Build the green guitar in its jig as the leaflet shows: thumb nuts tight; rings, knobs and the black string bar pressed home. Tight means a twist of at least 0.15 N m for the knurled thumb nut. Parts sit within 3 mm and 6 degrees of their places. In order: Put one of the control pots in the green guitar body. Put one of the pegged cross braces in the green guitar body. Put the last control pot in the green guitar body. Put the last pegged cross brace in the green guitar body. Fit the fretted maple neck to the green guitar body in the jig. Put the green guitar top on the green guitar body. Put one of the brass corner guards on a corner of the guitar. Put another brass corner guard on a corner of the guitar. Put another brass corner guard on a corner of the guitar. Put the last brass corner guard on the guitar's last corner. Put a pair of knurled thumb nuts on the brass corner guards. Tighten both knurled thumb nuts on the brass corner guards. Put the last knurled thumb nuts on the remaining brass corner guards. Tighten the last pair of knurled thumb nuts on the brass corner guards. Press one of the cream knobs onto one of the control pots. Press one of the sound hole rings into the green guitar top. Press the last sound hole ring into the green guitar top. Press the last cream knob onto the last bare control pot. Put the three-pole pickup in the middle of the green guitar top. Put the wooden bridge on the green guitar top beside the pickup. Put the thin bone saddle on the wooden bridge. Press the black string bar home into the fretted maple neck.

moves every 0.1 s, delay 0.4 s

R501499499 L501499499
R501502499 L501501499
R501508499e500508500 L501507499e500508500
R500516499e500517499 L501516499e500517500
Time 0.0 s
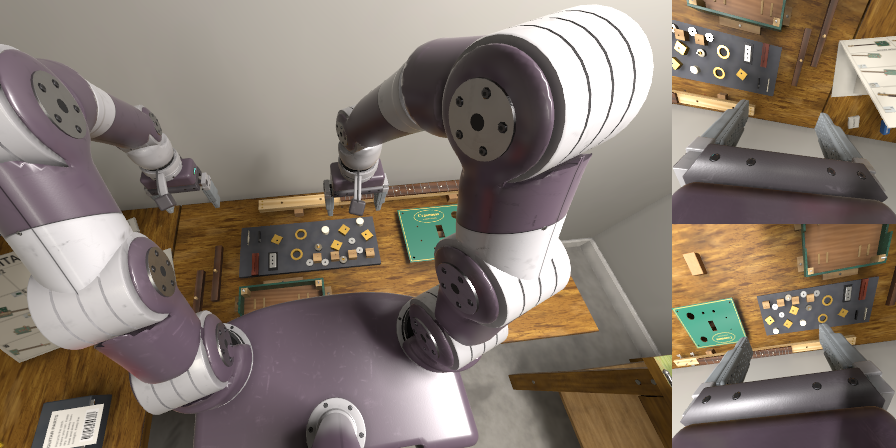C561 R508639335500600500401500487094e530534290 L416646342500600501401500487094e433541295

R500522499e500523500 L501523498e500523500
R501527499e499524503 L500527499e499525502
R501526498e499523502 L500526499e499524502
R501522498e500522500 L500521499e500522500
R501521499e500522500 L501520499e500521500
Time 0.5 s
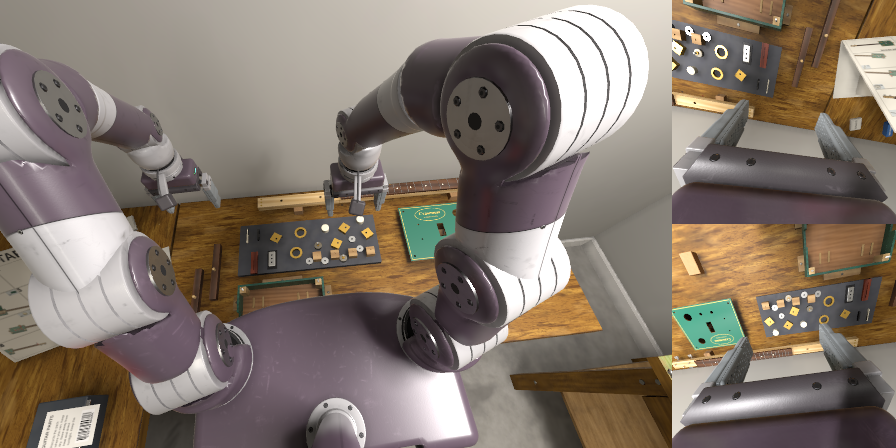C561 R507639335500600500401500487094e530533291 L416646342500600501401500487094e433540295

R501520499e500522500 L501520499e500522500
R500520499e500521500 L501520499e500522500
R500518499e501521498 L501518499e501521498
R501513499e502518496 L501513499e501517496
R501505499e502510496
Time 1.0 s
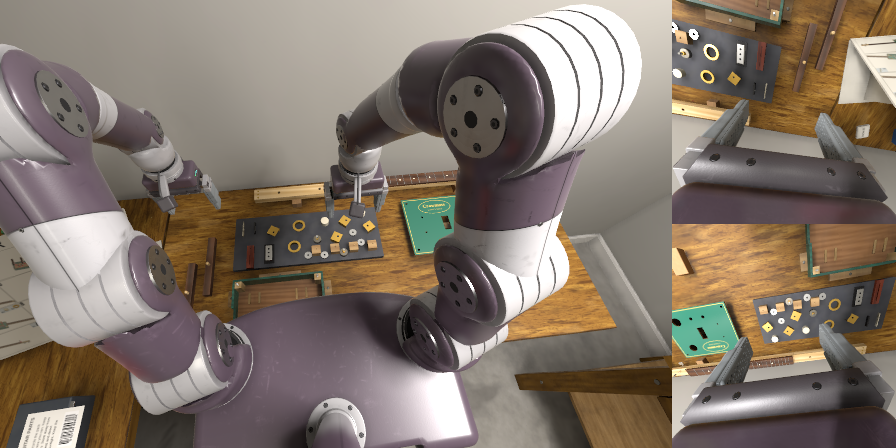C561 R508641335500600500401500487094e530533292 L416647342500600501401500487094e433541296

hold
hold
L500500499
hold
R500500499500500500460
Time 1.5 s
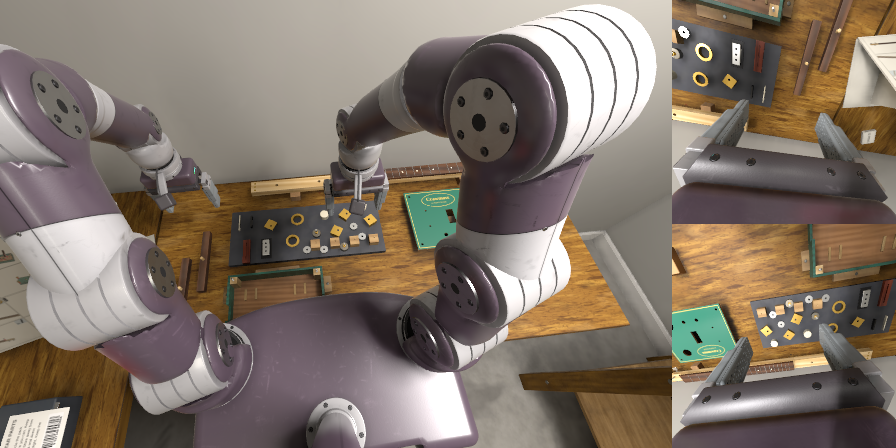C561 R508638335500600500401500487094e530533290 L416645342500600501401500487094e433541294

R499502499500500500460
R496506500500500500460
R490515504500500500467
R483525508500501500500
R476536511
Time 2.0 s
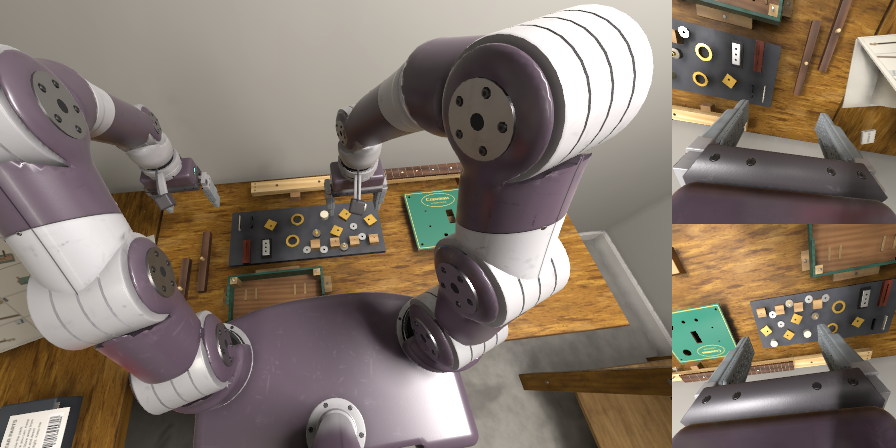C561 R507639335500600500401500487074e530534290 L416646342500600501401500487094e433541295

R471542513
R470544513501501501500
R471542512501502501500
R475537510
R479530508
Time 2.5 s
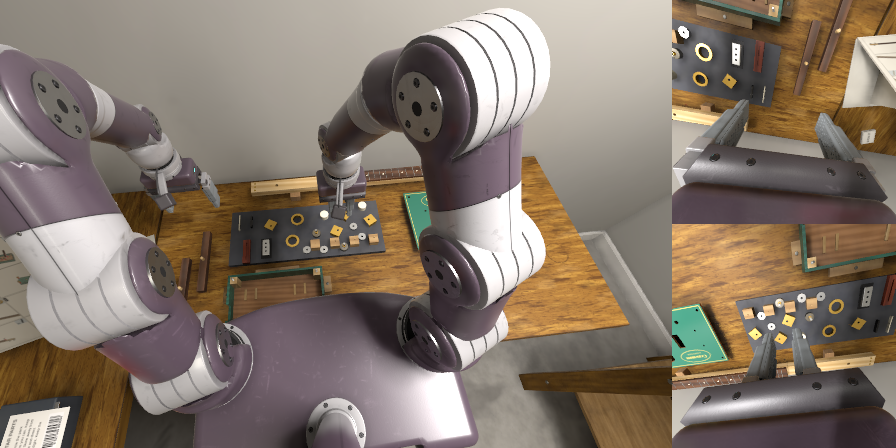C561 R499651339501600499401500488025e523539300 L416646342500600501401500487094e433541295

R484525506
R490521504
R495517502
R498512501
R500506500
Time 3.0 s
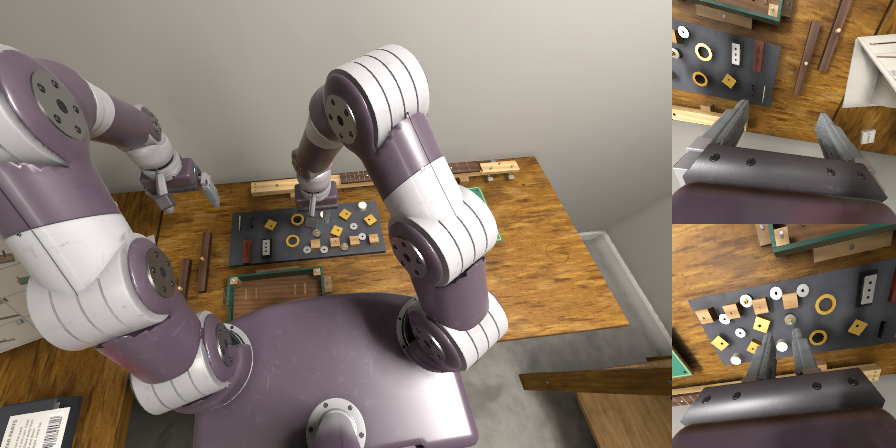C561 R486670345501600499400501490025e509554314 L416646342500600501401500487094e434541294

hold
hold
hold
hold
R501499499500501500500
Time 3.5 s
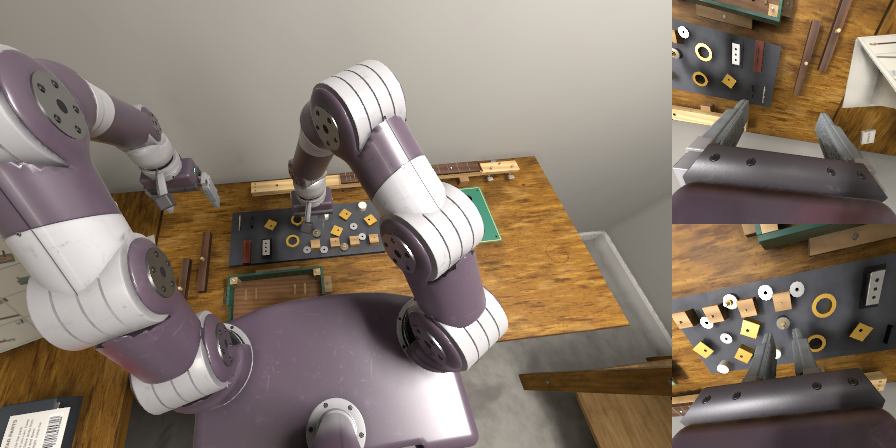C561 R484677346500600500400500490025e505560318 L416646342500600501401500487094e434541294

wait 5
R501499499
hold
hold
R501507500
R501515500
R501517500
R502514499
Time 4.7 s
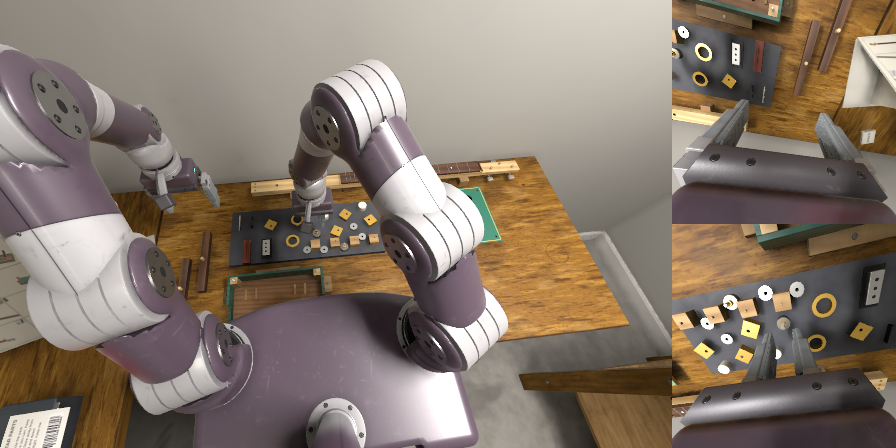C561 R484677346500600500400500491025e505560318 L416646342500600501401500487094e433541294

R502511499501499500500
R501509499
R500505499
hold
hold
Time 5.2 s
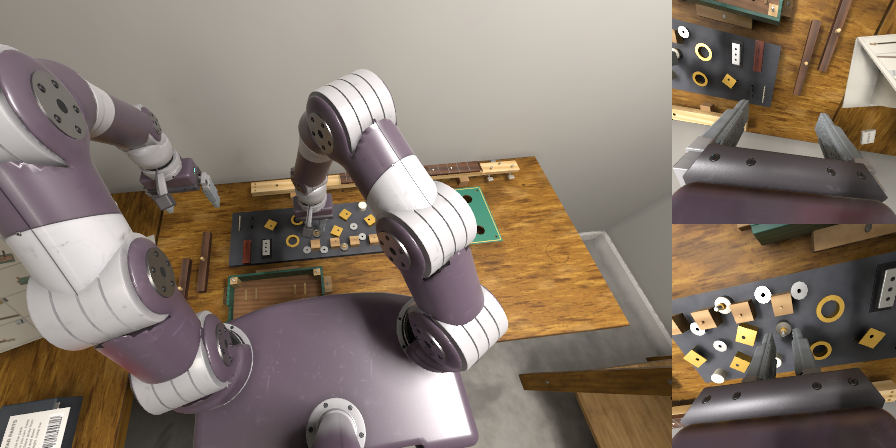C561 R484684346500600500400500491025e503564321 L416646342500600501401500487094e434541294

hold
R501499499500500500474
hold
hold
hold
hold
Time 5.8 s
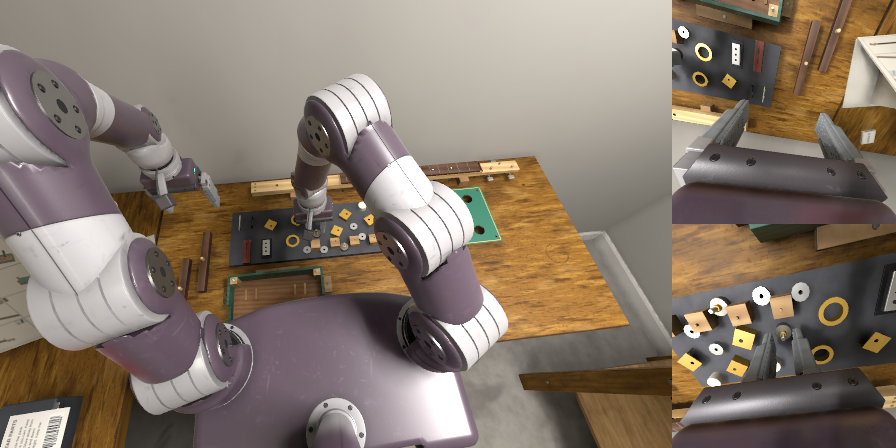C561 R484686346500600500400500490025e502566322 L416646342500600501401500487094e433541294

hold
R501491500
R501481500
R501463500
R501450499
R501455499
R501471499
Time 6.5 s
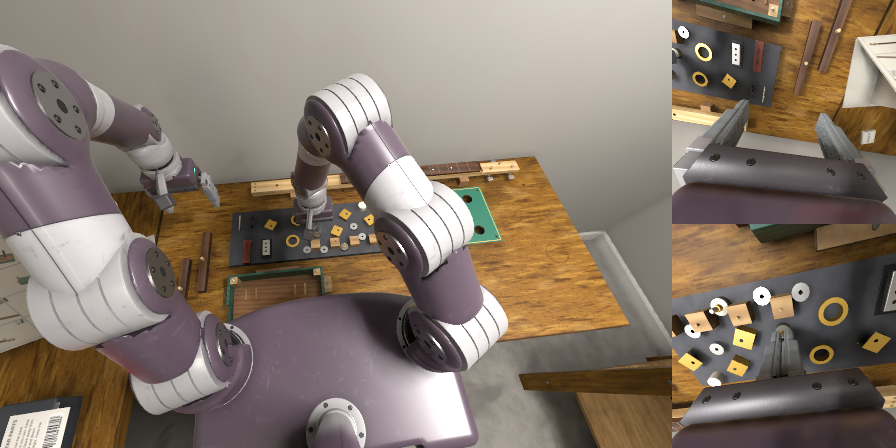C561 R484685346500600500401500490004e502566321 L416646342500600501401500487094e434541294

R501487499
hold
hold
R501499499
B499500500
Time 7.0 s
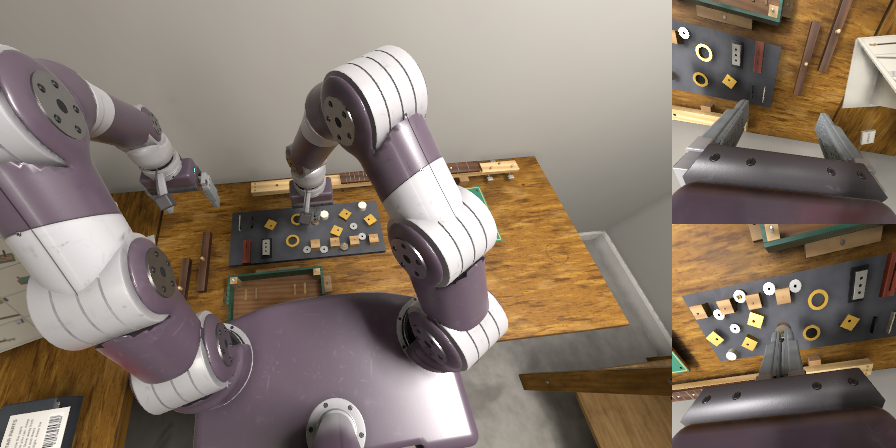C561 R484666347500600501400500490004e508553314 L416645342500600501401500487094e433541295

B493501500
B481503499
B466505498
B454506497
B444508496
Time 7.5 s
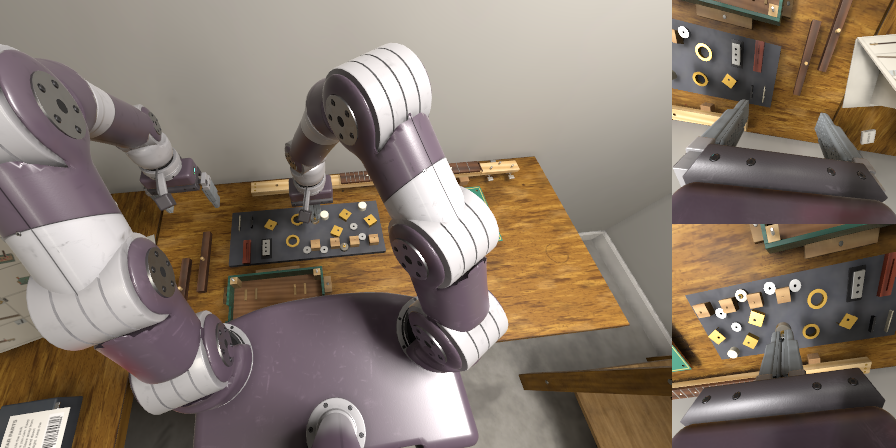C561 R484665346500600500401500490004e509552313 L416646342500600501401500487094e433541294

B439509496
B437509496
B440509496
B445508496
B454507497
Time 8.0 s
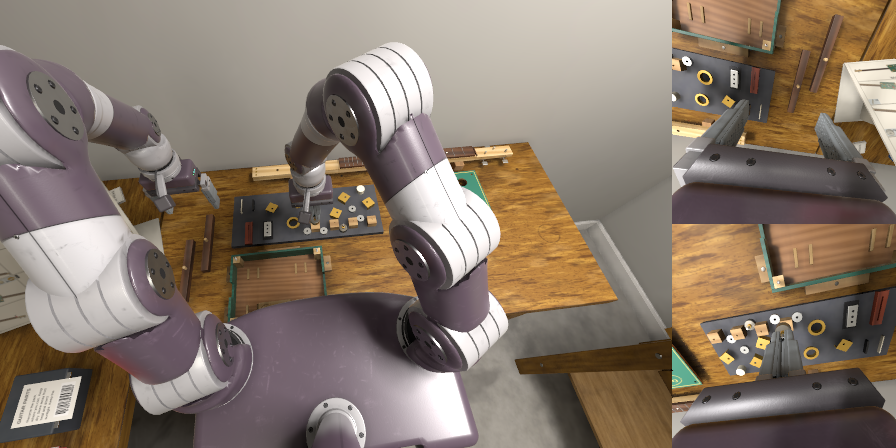C562 R484665345500600500401500490004e509552311 L416645341500600501401500487094e434540293

B466505498
B480503499
hold
hold
hold
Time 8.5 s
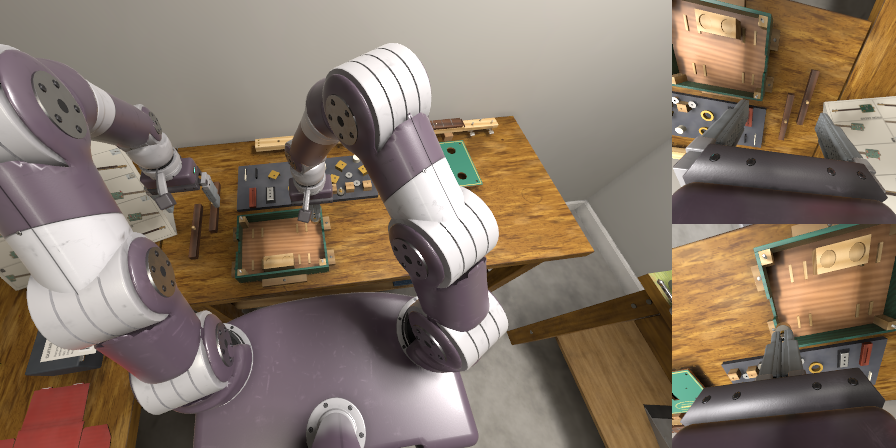C561 R484665347500600501400500490004e509553314 L416645343500600501401500487094e433541296

hold
hold
hold
hold
hold
